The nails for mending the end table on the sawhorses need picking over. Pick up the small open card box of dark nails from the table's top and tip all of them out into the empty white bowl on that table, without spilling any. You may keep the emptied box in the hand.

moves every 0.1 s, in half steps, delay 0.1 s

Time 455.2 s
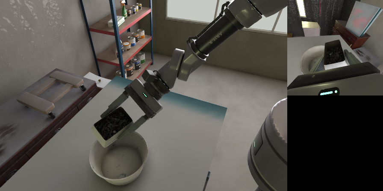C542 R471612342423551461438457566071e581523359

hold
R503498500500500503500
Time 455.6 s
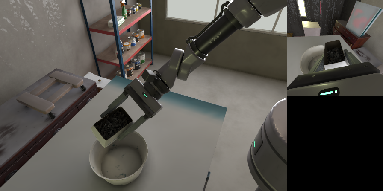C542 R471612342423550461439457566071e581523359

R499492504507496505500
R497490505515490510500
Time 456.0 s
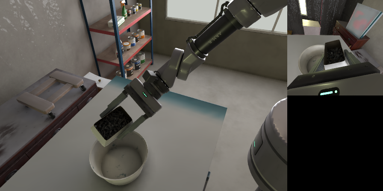C542 R470611343423550461437448559071e581523359

R494488505532478520500
R495492504532478520500
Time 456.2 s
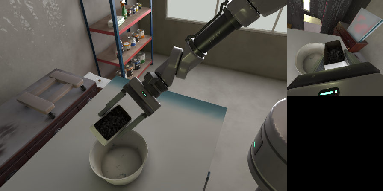C542 R469610344422549461437437546071e580524360

R493494503534480522500
R493494500533480523500
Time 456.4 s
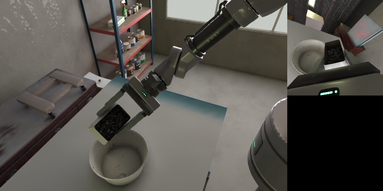C542 R468610344422548461439427531071e580524360

R495492497533478523500
R495490497535480523500
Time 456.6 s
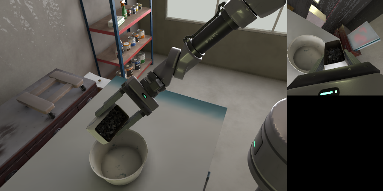C542 R467610344421546460444419517071e579525360

R495490497535480523500
R497488493533480523500
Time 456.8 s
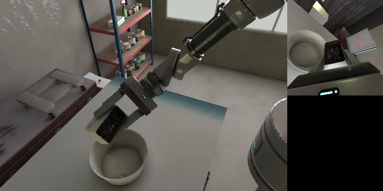C542 R466609344420545460451413500071e579525360

R499486492533480523500
R500486490533482526500
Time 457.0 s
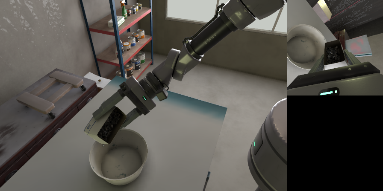C542 R466608343419543460460410485071e579525359

R503486490533482526500
R505486486534482524500
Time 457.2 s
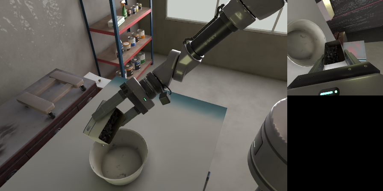C542 R465607342418540459470409470071e579525359

R505488486533482526500
R507490487533484526500
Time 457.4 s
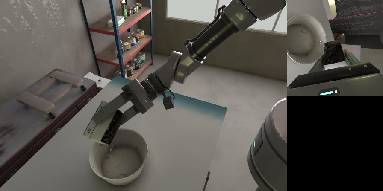C542 R466606340417538459482412456071e579525359

R508494486533486526500
R510496483533484526500
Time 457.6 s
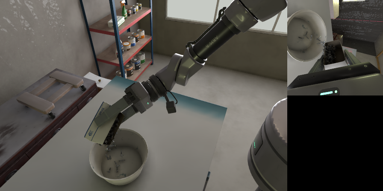C542 R466605339416535459493417444071e579525358

R513500482535484527500
R514502483535486527500
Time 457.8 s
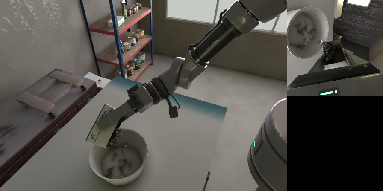C542 R467605336415531457506425434071e578525357

R514504483535488527500
R514506483533488529500
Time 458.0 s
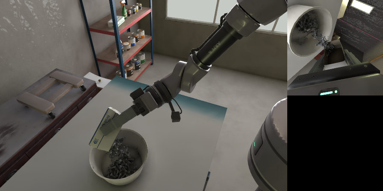C542 R469606335414528457517436425071e578525357

R515504486529490525500
R513502489523492519500
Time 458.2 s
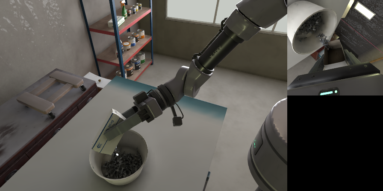C542 R470606333413524457526448418071e577526356

R509502491516494512500
hold
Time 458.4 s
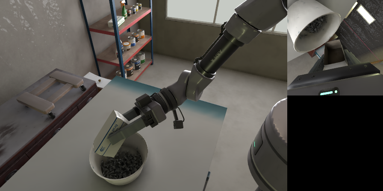C542 R471607332413522456531457415071e576526356

hold
R502498501499500502500
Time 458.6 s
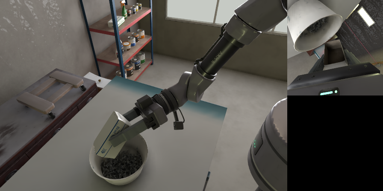C542 R471607331413522456532459415071e576526356

hold
hold
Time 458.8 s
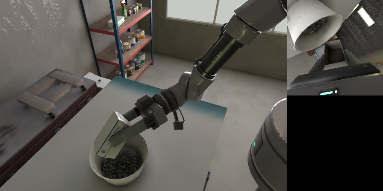C542 R472607331413522456532459415071e576527356

hold
R500496500
R500492500497502498500
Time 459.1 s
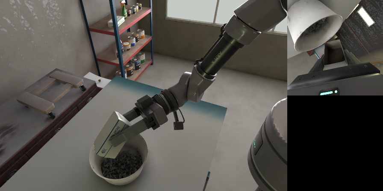C542 R471607331413522456532458415071e576527356

R502480501489504492500
R506468502479508485500
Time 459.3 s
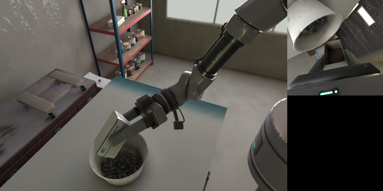C542 R471605332413523457529454416071e578525356

R509456504469512478500
R514452508466514476500
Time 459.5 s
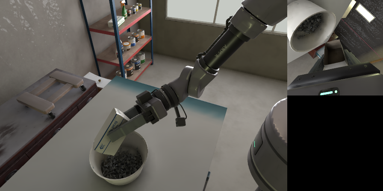C542 R472601332413526458521442421071e582522355

R519452508464514474500
R522456511463514476500
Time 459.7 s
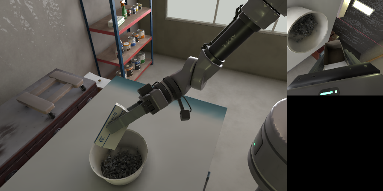C542 R474596333414530459510430429071e587518355

R525460513465514477500
R530464514466512476500
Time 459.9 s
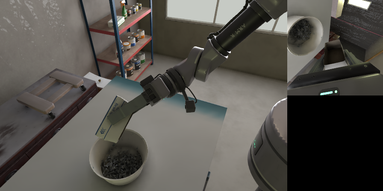C542 R477592334414532460499421439071e593515355

R534468514466512476500
R534472517469512478500
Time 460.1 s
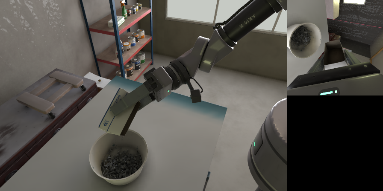C542 R481589336416536459487414450071e598512355

R530478514476508483500
R520484510484506488500
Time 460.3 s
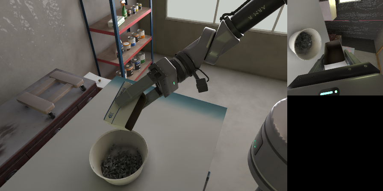C542 R484586338417538459479411459071e602510355

hold
hold
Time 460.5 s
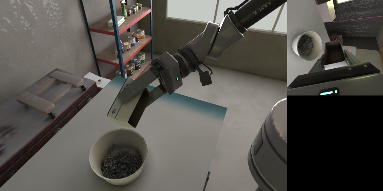C542 R485585339418539459476410462071e603510355

hold
hold
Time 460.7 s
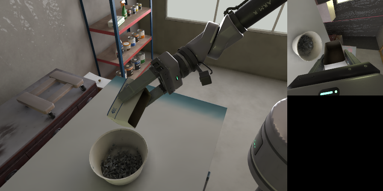C542 R485586338418539459476410462071e603510355

hold
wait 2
R502498501
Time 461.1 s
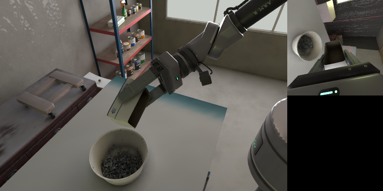C542 R485586338418539459477410462071e603510355

hold
hold
hold
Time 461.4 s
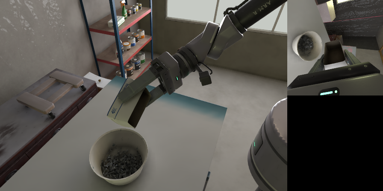C542 R485586338418539459477410462071e603510355

hold
hold
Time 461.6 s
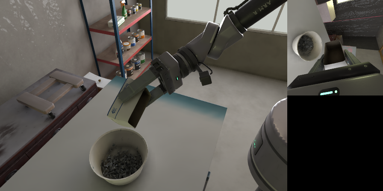C542 R485586338418539459477410462071e603510355

hold
hold
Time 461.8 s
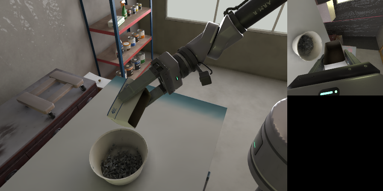C542 R485586338418539459477410462071e603510355

done
